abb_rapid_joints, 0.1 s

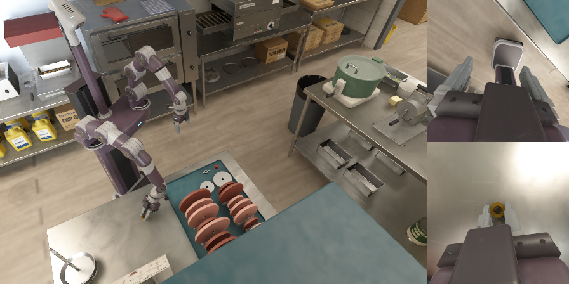R joints -1 75 13 73 124 -47 -26, 458 -320 25, -17 -61 -78, -97 26 1, 27. L joints 0 13 17 113 0 37 0, 397 187 288, 0 0 -100, 0 -100 0, 94. Torso joints 812. Base. Camera 1130 -683 1398, -34 57 -75, 86 51 0
T_ROB_R: MoveAbsJ [-0.6,75.4,13.1,72.6,124.4,-47.2,-25.7], vmax, fine, tool0;
T_ROB_R: g_MoveTo 27.0;
T_ROB_L: MoveAbsJ [-0.3,13.4,16.8,113.3,0.0,36.5,0.3], vmax, fine, tool0;
T_ROB_L: g_MoveTo 94.0;
Set_torso [811.6];
Set_base [0.0,0.0,0.0];

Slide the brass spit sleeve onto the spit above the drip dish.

T_ROB_R: MoveAbsJ [-0.5,74.8,13.2,73.1,124.4,-47.1,-25.7], vmax, fine, tool0;
T_ROB_R: g_MoveTo 0.0;
Set_base [-0.1,-0.1,0.0];
